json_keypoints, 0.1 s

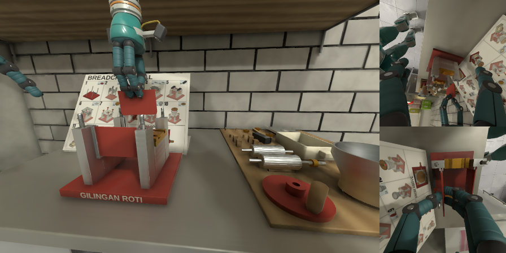R 533 -19 194, -4 -3 -100, -91 42 2, 0, tips 0 -8 145, 12 8 146, -12 7 146. L 516 204 195, -5 -42 -91, 99 -13 0, 126, tips 0 75 146, 12 -74 147, -12 -74 147. Base. Head -20 14. Camera 196 -32 186, 91 -33 -24, -34 -94 0
{"right": {"points": [536.9, -16.1, 313.5, 541.7, -23.6, 193.4, 523.6, -15.2, 193.8], "thumb": [0.0, -7.7, 144.8], "index": [11.5, 7.5, 146.0], "middle": [-11.5, 7.4, 146.0]}, "left": {"points": [522.3, 253.8, 304.4, 588.2, 194.3, 195.5, 443.3, 213.4, 195.4], "thumb": [0.0, 74.9, 145.5], "index": [11.5, -73.8, 146.6], "middle": [-11.5, -74.4, 146.8]}, "base": [0.0, 0.0, 0.000], "head": [-0.349, 0.245]}

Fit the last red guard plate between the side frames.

{"right": {"points": [541.9, -15.5, 309.2, 543.4, -23.9, 189.0, 525.1, -15.5, 189.9], "thumb": [0.0, 4.2, 139.1], "index": [11.5, -1.5, 142.0], "middle": [-11.5, -1.6, 142.0]}, "left": {"points": [522.6, 254.1, 304.2, 588.2, 194.5, 195.3, 443.7, 213.6, 195.3], "index": [11.5, -74.4, 146.4], "middle": [-11.5, -73.4, 147.0]}, "base": [0.1, 0.1, 0.000]}
